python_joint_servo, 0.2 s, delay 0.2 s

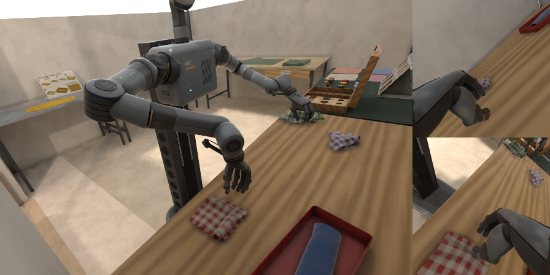R joints 51 81 -76 122 83 -55 -33, 434 -254 867, -6 -38 -92, 8 92 -38, 32, tips 17 23 123, 26 72 124, 6 73 124, -15 73 121. L joints -19 66 -10 124 36 -34 28, 494 340 908, 19 -6 -98, -95 23 -20, 29, tips 17 -26 123, 26 -70 124, 6 -73 124, -15 -73 121. Torso joints 706. Base. Camera 749 -716 1379, -58 66 -47, 78 61 -11
right.servo_j([0.884, 1.405, -1.332, 2.133, 1.456, -0.951, -0.581])
right.gripper.move(0.032)
right.move_thumb(0.017, 0.023, 0.123)
right.move_index(0.026, 0.072, 0.124)
right.move_middle(0.006, 0.073, 0.124)
right.move_ring(-0.015, 0.073, 0.121)
left.servo_j([-0.333, 1.157, -0.167, 2.162, 0.622, -0.595, 0.481])
left.gripper.move(0.029)
left.move_thumb(0.017, -0.026, 0.123)
left.move_index(0.026, -0.070, 0.124)
left.move_middle(0.006, -0.073, 0.124)
left.move_ring(-0.015, -0.073, 0.121)
torso.move(0.706)
base.move(0.000, 0.000, 0.000)

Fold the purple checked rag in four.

right.servo_j([0.912, 1.395, -1.256, 2.090, 1.657, -0.960, -0.499])
right.gripper.move(0.037)
right.move_thumb(0.017, 0.020, 0.123)
right.move_index(0.026, 0.073, 0.124)
left.servo_j([-0.285, 1.162, -0.187, 2.066, 0.675, -0.501, 0.425])
left.gripper.move(0.035)
left.move_thumb(0.017, -0.021, 0.123)
left.move_index(0.026, -0.073, 0.124)
left.move_middle(0.006, -0.073, 0.125)
